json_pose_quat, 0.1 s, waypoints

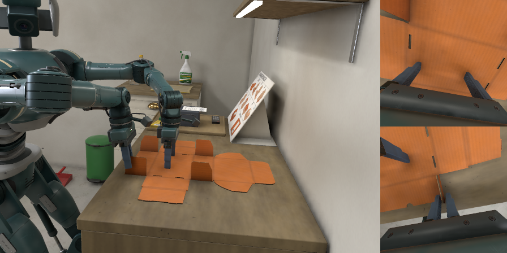R 396 -112 40, 17 0 -99, 0 -100 0, 13. L 508 16 15, 1 0 -100, 0 -100 0, 106. Base. Camera 640 -1056 449, -6 96 -28, 100 8 5
{"right": {"position": [0.396, -0.112, 0.040], "rotation": [0.000, -0.996, -0.001, -0.085], "gripper": 0.013}, "left": {"position": [0.508, 0.016, 0.015], "rotation": [0.000, -1.000, -0.001, -0.005], "gripper": 0.106}, "base": [0.000, 0.000, 0.000]}

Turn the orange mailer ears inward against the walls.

{"right": {"position": [0.398, -0.112, 0.039], "rotation": [0.002, -0.997, -0.002, -0.082], "gripper": 0.001}, "left": {"position": [0.507, 0.016, 0.001], "rotation": [0.002, -1.000, -0.005, -0.005]}, "base": [0.000, 0.000, 0.001]}
